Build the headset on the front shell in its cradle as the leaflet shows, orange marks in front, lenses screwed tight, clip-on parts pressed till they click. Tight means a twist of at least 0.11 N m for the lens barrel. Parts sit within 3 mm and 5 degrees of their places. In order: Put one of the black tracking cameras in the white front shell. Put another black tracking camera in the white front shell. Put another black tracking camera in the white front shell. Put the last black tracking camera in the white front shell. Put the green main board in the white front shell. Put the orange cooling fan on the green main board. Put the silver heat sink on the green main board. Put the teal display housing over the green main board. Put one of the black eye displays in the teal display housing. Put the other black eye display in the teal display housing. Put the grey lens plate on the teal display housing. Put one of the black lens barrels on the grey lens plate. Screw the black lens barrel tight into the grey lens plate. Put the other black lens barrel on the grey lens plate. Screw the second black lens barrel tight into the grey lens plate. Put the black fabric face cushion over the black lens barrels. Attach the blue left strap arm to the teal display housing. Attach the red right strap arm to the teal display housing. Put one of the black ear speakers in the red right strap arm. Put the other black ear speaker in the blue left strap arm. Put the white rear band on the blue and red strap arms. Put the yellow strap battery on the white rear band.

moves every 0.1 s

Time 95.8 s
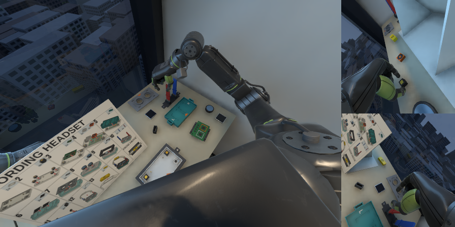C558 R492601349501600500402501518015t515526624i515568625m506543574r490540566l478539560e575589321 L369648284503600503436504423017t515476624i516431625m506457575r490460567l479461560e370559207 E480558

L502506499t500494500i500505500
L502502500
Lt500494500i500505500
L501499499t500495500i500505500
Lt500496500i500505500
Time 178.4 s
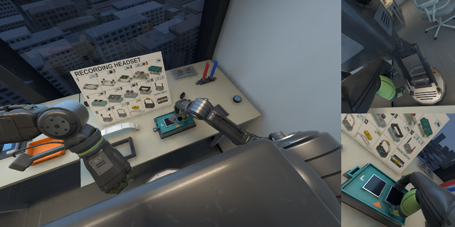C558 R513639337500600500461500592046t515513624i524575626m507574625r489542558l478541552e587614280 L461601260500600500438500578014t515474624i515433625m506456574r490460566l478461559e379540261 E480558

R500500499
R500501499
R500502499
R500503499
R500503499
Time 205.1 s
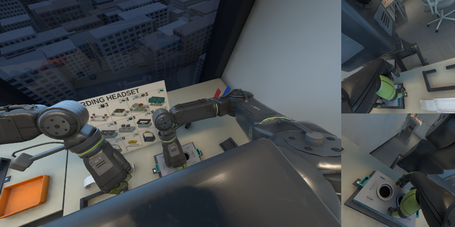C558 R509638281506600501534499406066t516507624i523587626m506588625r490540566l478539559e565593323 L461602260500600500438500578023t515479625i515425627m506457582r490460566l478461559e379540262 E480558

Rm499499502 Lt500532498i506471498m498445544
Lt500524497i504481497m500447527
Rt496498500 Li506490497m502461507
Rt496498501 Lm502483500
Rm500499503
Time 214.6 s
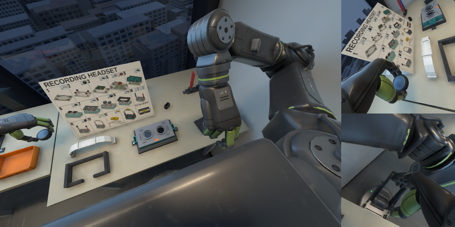C558 R531576289500600499534499406062t515508624i523585625m506585625r490540566l479539560e585555330 L365622303499600500435500424043t515484625i524425626m506425625r490457556l478458551e368550219 E480558

L514498496t499491499
L530498492
L546498488
L557498485
L561498485
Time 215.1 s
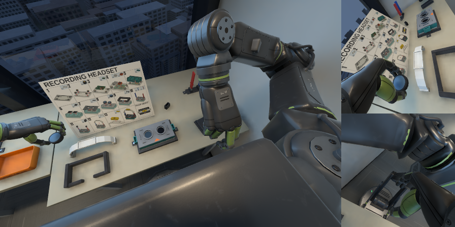C558 R531576288500600499534499406062t515508624i523585625m506585625r490540566l479539560e585555329 L383622298499600500435499424043t514484625i523426626m506425625r490457556l478458551e369550211 E480558

L562499485
L563500485
L563499486t501491499
L563499489500499499500
L563500494500497500500e497501526
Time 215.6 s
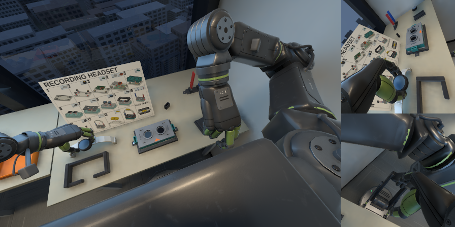C558 R531576289500600499534499406062t515508624i523585625m506585625r490540566l479539560e585555330 L416622291499600500435500424043t514484625i523426626m506425625r490457556l478458551e369551210 E480558

L560502501499493500500e497508536
L556501507500490500500e500519544
L556502513500488499500e506527556
L558502520501486499500e514531569
L559502524501485499500e525532577
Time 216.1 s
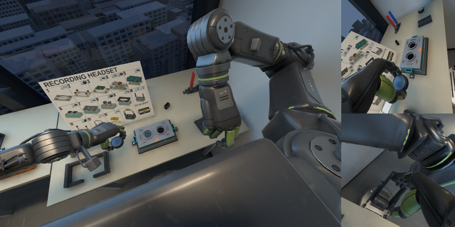C558 R531576289500600499534499406062t515508624i523585625m506585625r490540566l479539560e585555330 L448624296499600499450499413043t515484625i523426626m506425625r490457556l478458551e371561238 E480558

L558502526501486500500e536533576
L558502527501486500500e546532571
L558503526500486500500e553529564
L554505524500488500500e556523553
L548506521501489500500e553519540
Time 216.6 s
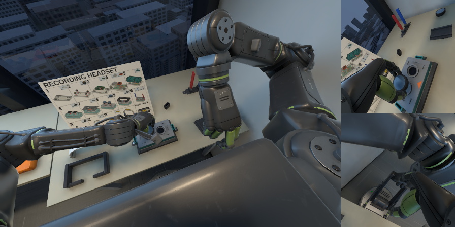C558 R531576288500600499534499406062t515508624i523585625m506585625r490540566l479539560e584555329 L478626311499600499474499403043t515484625i523426626m506425625r490457556l478458551e396577274 E480558

L535509515501492500500e540515524
L519513508501496500500e523512510
L507512502t502491499
L501506500
L499501499500499500500
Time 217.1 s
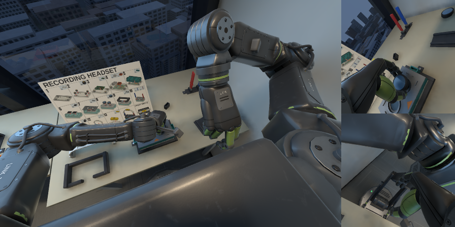C558 R531576288500600499534499406062t515508624i523585625m506585625r490540566l479539560e584555329 L489631316499600500482500402044t516484625i523426626m506425625r490457556l478458551e408583280 E480558

hold
L500499499
hold
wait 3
L499499498
Lt499491499
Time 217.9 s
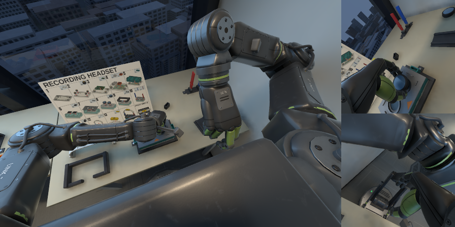C558 R531576288500600499534499406062t515508624i523585625m506585625r490540566l479539560e584555329 L489631316499600500483500402044t516484625i523426626m506425625r490457556l478458551e408583280 E480558

hold
L499499499
hold
L498500500
L497502501
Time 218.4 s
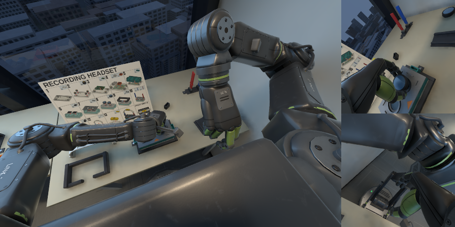C558 R531576288500600499534499406062t515508624i523585625m506585625r490540566l479539560e584555329 L488631316499600500483500402043t515484625i523426626m506425625r490457556l478458551e408583280 E480558

L496504502500499500500
L497505501
L499505499
L500504499
L499504499
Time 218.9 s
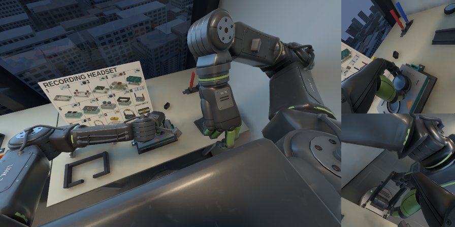C558 R531576288500600499534499406062t515508624i523585625m506585625r490540566l479539560e584555329 L487635317499600500483500401043t515484625i523426626m506425625r490457556l478458551e408584279 E480558

L499503499
L499503499
hold
hold
L499501500500524500500t501489498i499505499e483483498
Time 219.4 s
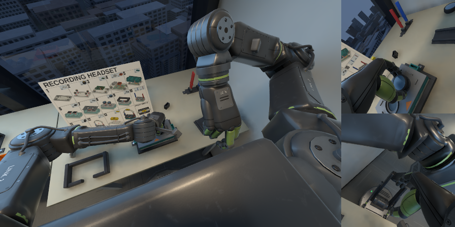C558 R531576288500600499534499406062t515508624i523585625m506585625r490540566l479539560e584555329 L487636317499600500483500401043t515484625i524426626m506426625r490457556l478458551e408585279 E480558

L500501500500547500500t501485498i499507499m500506499
L499501499500551500500t502484498
L500501498499547499500t500484498e487459507
L500500499499541499500e499453515
L500500499500534499500
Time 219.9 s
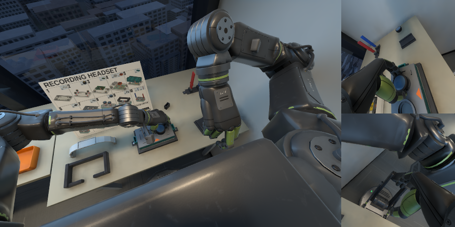C558 R531576288500600499534499406062t515508624i523585625m506585625r490540566l479539560e584555329 L488636316498600499415498447043t516484625i523426626m506426625r490457556l478458551e399564282 E480558

L500500499500529500500
L500500500500527500500
L500500500501528500500e506508503
L500500500500532500500e504534496
L500500499500535499500e510545496
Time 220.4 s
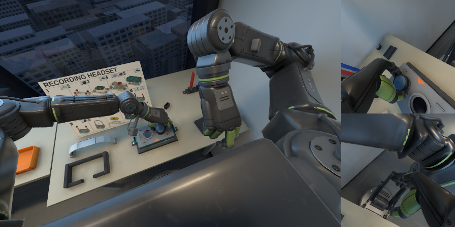C558 R531576288500600499534499406062t515508624i523585625m506585625r490540566l479539560e584555329 L488636316498600500400498499043t517484625i524426626m506426625r490457556l478458551e403563285 E480558

L500500499500539499500t497485497i499507498e519536502
L500501498500546500500
L500501498499554500500
L500500498499557500500e549498523
L500500498500557500500
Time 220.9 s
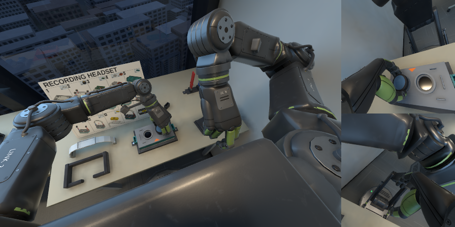C558 R531576288500600499534499406062t515508624i523585625m506585625r490540566l479539560e584555329 L487636316499600500436499577043t515484624i523426625m506426625r490457556l478458551e420572291 E480558

L500500498500558500500e552501515
L500500498500558501500
L500500498500557501500
L500500498500557501500e535498504
L499500498499558501500e527502501
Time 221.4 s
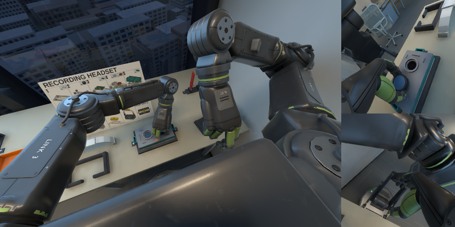C558 R531576288500600499534499406062t515508624i523585625m506585625r490540566l479539560e584555329 L487636316499600501526499597043t515484624i523426625m506426625r490457556l478458551e442570296 E480558

L499500498499552501500t500490499i499505500m500505499
L500500498500531500500t500497500i500501500m500501500
L500499498500506500500t500501500i500499500m500499500
L500499498500478500500t500503500i500497500m500496500
L500499498500456500500t500505500i500494500m500493500
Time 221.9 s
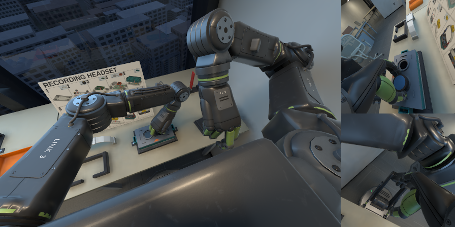C558 R531576288500600499534499406062t515508624i523585625m506585625r490540566l479539560e583555329 L487636316499600500565500576047t515486624i524424625m506424625r490457556l478458551e445571296 E480558

L500499498500447500500i500494500r500502503l500501501
L500499499500446500500t500501500r500502506l501502505
L500498499501446500500r500501505e467505494
L500498499501446500500r500500503l501502504
L500498499501446500500r500500502l500501504e456507486
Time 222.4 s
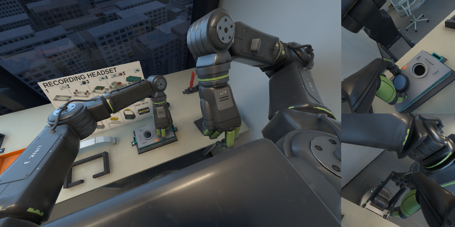C558 R531576288500600499534499406062t515508624i523585625m506585625r490540566l479539560e584555329 L487636316498600501470499595055t515489624i524418625m506418625r490459562l479461556e430577292 E480558

L500499499500446499500r500500502l500500504
L500499500501446499500r500500502
L500499500501447499500r500500502e458508475
L500499500501448499500r500500502
L499499499501450500500
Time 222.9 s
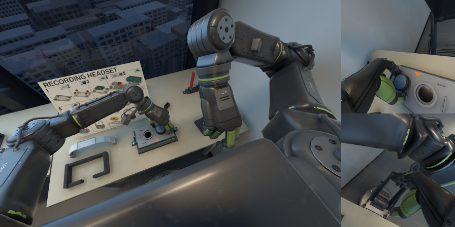C558 R531576288500600499534499406062t515508624i523585625m506585625r490540566l479539560e584555329 L488636316499600500403499525055t515488624i524418625m506418625r490459565l478461560e407581280 E480558

L499499499501453500500
L500499499500456499500
L500500498500457499500
L500499498500456500500
L500499499501454500500
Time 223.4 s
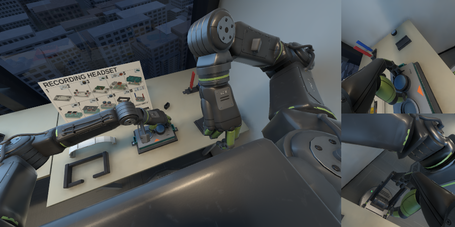C558 R531576288500600499534499406062t515508624i523585625m506585625r490540566l479539560e584555329 L488636316499600500413499451055t515488624i524418625m506418625r490459565l478461560e399586271 E480558

L499499500501450500500
L499499501501447500500
L499499501501446500500
L499500499500449501500t500495500i500505500m500505500
L499500499500467501500
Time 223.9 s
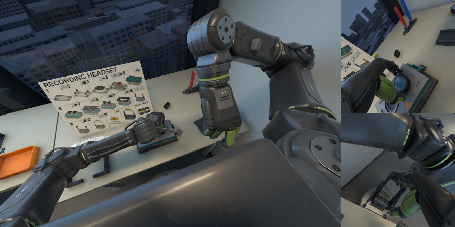C558 R531576288500600499534499406062t515508624i523585625m506585625r490540566l479539560e584555329 L487636317500600500490500401055t515488624i524418625m506418625r490459565l478461560e416604267 E480558

L500500499t501500500i500505500m500505500
Lt501501500i500505500m500505500
Li500505500m500505500
L499500499i500505500m500505500
Li500499500m500505500
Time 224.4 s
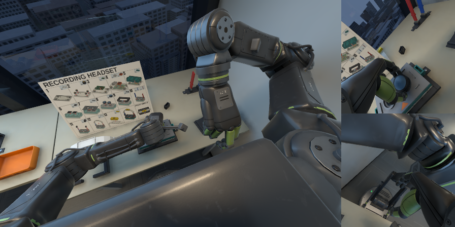C558 R531576288500600499534499406062t515508624i523585625m506585625r490540566l479539560e584555329 L487636317499600501509501400046t515488624i524426625m506427625r490459565l478461560e419605267 E480558

L500500498500503500500t500496500i500501500m500501500
L500500498499522500500t500490499i499504499m500503498r500500499l501500498
L500500498499543500500t501484498i499507499m500505498r500500497e461475501
L500500498500553500500m500507498l501500497
L500500498500554500500t500485498i499508499m500508498r500500497
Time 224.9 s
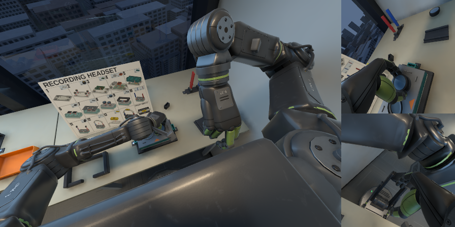C558 R531576288500600499534499406062t515508624i523585625m506585625r490540566l479539560e584555329 L488636317498600500457499410043t516485624i524426625m506427625r490459563l479461557e406597268 E480558

L500500498499551500500r500500497l501500498
L500500498499547499500l500500498
L499499498499545499500r500500497l500500498e492466517
L499499498500543500500
L499500499500542500500r500499497l500499498
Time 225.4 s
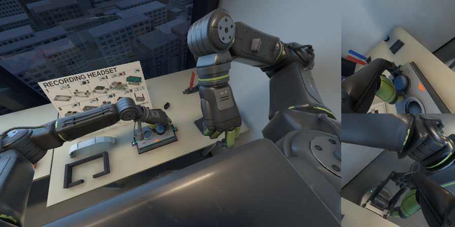C558 R531576288500600499534499406062t515508624i523585625m506585625r490540566l479539560e584555329 L488636316498600500403498476043t515485624i524427625m506428625r490460559l479461554e400580276 E480558

L499499499499544500500
L499499499499547500500
L499500498500550500500r500499498l500499498
L499499498500553500500
L498499498499554500500e545491525
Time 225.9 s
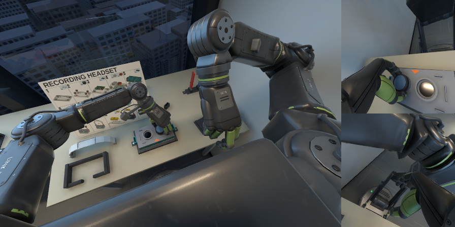C558 R531576288500600499534499406062t515508624i523585625m506585625r490540566l479539560e584555329 L488636316499600501421499561043t515485624i524427626m506428625r490458556l478459551e415578286 E480558

L498500498499554500500
L499500498500555501500
L499499498500555501500e547488515
L498500498500554500500
L498500499500554500500
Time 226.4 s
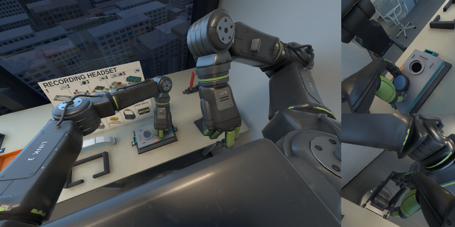C558 R531576288500600499534499406062t515508624i523585625m506585625r490540566l479539560e584555329 L487636315499600500511500599043t515485624i523427626m506428625r490458556l478459551e438572295 E480558

L498500499500555500500
L499500499500554500500t501487499i500507499m500507499r499499500l500499500e519499501
L499499499500538501500t500494499i500503499m500503499r500499500
Lt500501500i500499500m500499500r500501500l500501500
L500498499500487500500t500502500i499497500m500497500r500501500l500501500
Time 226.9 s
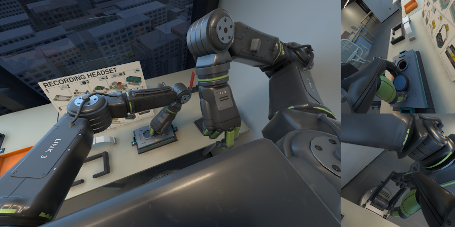C558 R531576288500600499534499406062t515508624i523585625m506585625r490540566l479539560e583555329 L487636316498600500576501565045t515486624i524426625m506427625r490458556l478458551e446570297 E480558

L500498499501462499500t500504500i499495500m500496500
L500499499501449500500t500505500i500492500m500492500r500500503l501501502
L500499498500446500500t500502500i500494500r500501503l501501505
L501499498500445499500t500499500i500497500m500496500r500501507e469509493
L500499499501446499500e462502493
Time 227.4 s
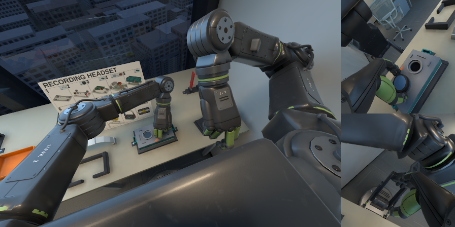C558 R531576288500600499534499406062t515508624i523585625m506585625r490540566l479539560e584555329 L487636315499600500498500600057t515490624i523418626m506418625r490460560l478460555e436577293 E480558

L500498500501446500500r500500503l500500502
L500498499500446500500r500500502e456509483
L500499499500446499500r500500502l500500502
L500499500501446499500r500500502
L500499500501447500500r500500502l500500502e460506475
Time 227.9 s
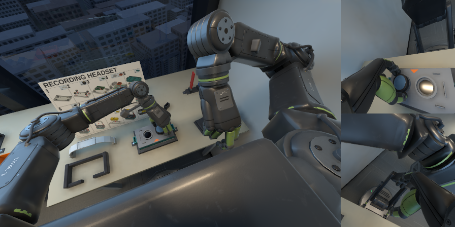C558 R531576288500600499534499406062t515508624i523585625m506585625r490540566l479539560e584555329 L488636316498600500413499550055t515489624i523418626m506418625r490460565l478460558e413581284 E480558

L500499499501449500500
L500499499501452499500
L500498499501455499500l501501501
L499499499500456500500
L499500499500456500500
